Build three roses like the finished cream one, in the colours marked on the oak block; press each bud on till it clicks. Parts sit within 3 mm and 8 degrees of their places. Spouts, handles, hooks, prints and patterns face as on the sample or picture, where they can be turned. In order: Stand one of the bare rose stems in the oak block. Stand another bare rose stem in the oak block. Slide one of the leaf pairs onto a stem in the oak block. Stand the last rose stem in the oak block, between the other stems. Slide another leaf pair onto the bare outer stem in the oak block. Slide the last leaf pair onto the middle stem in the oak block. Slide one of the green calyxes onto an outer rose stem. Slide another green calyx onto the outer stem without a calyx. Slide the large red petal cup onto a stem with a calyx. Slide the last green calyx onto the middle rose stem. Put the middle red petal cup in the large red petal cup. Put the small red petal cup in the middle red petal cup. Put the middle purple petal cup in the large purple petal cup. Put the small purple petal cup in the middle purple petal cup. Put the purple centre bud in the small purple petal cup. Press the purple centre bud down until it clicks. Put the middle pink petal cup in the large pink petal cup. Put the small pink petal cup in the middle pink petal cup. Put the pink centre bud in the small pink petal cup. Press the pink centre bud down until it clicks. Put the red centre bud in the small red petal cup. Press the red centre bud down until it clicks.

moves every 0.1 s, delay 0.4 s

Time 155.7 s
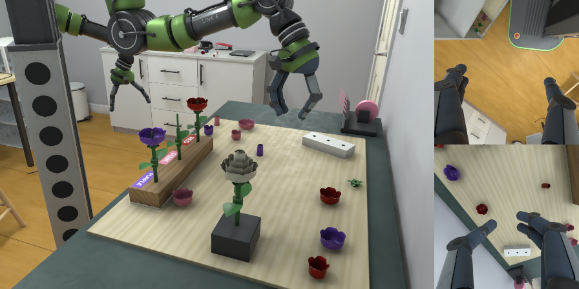C525 R544566426499600500426500567033t500475645i512525646m488525647e452528466 L412613582514599505406515469126t500575645i512426647m488426647e348515561

R557518507500490499500
R543517506500492499500
R529516504500494499500
R515512502500496499500
R506507501
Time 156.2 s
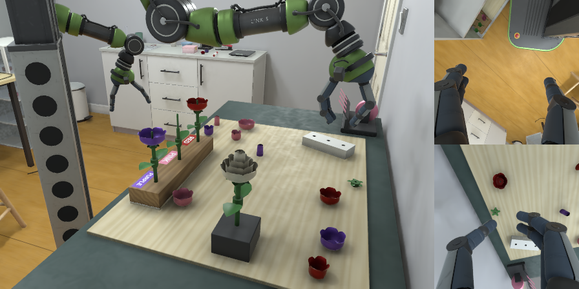C525 R573572430499600500415499553033t500474645i512525646m488524647e475520461 L413613582514599505406515469126t500575645i512426647m488426647e348515561

hold
hold
hold
hold
hold
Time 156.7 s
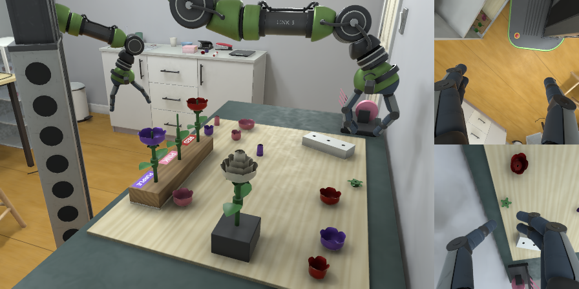C525 R586578431499600500411499545033t500474645i512525646m488524647e487512459 L413613582514599505406515469126t500575645i512426647m488426647e348515561

R498499500
R497498500
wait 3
R499499501
hold
hold
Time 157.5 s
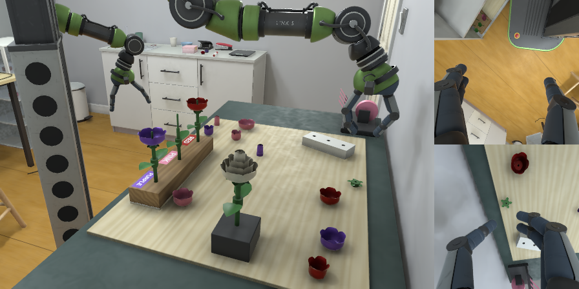C525 R586578431500600500411500545033t500474645i512525646m488524647e487513459 L413613582514599505406515469126t500575645i512426647m488426647e348515561

R499503501e500505500 L499504500e500504500
R499510500e500512500 L499511500e500512500
R499520500e500521500 L499521500e500521500
R499528500e500526500 L499529501e501527500
R499533500e500528500 L499534501e503530500
R499532501e500528500 L499533501e502530500
R499530501e499528500 L499531500e501529501
R498527501e499528500 L499528500e500528501
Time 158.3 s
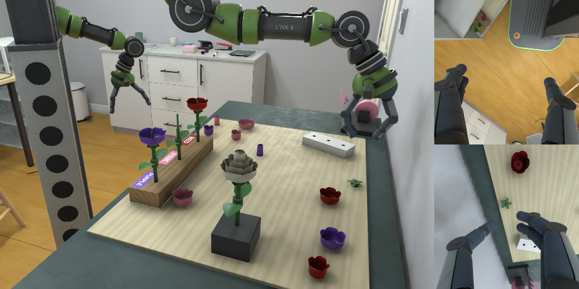C525 R586582431500600500411500545033t500474645i512525646m488524647e487516459 L412616582514599505406515469126t500575645i512426647m488426647e348518561

R498527500e499528500 L499528500e500528501
R498526500e499528500 L499527500e500528500
R499523500e499528500 L499524500e499527499
R499515500e499524500 L499516501e498522499
hold
